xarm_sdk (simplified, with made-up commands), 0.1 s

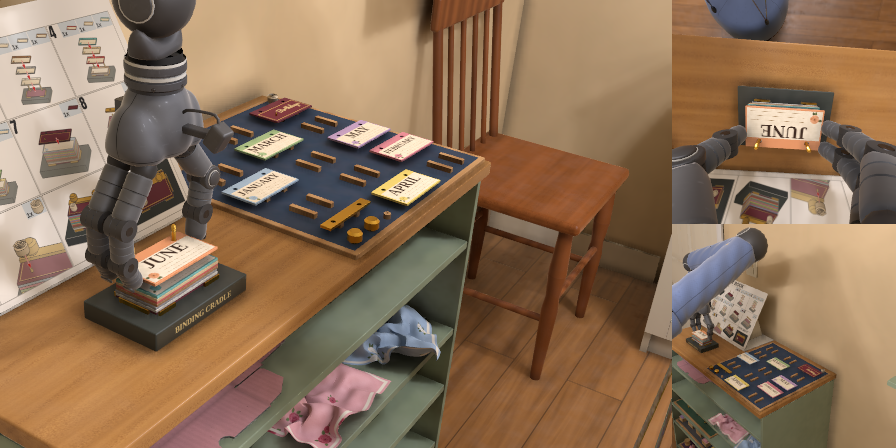R 695 148 870, 0 0 -100, 20 98 0, 95, tips 0 -60 177, 15 58 178, -15 58 178. Camera 264 880 1346, 27 -84 -46, -94 -34 7
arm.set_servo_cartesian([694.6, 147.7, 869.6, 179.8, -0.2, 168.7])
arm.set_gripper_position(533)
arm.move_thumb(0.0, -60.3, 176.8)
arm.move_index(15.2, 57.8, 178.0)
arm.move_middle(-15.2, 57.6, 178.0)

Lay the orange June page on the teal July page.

arm.set_servo_cartesian([694.8, 147.3, 857.4, 179.8, -0.2, 168.7])
arm.set_gripper_position(452)
arm.move_thumb(0.0, -54.3, 176.8)
arm.move_index(15.2, 52.8, 178.0)
arm.move_middle(-15.2, 52.6, 178.0)
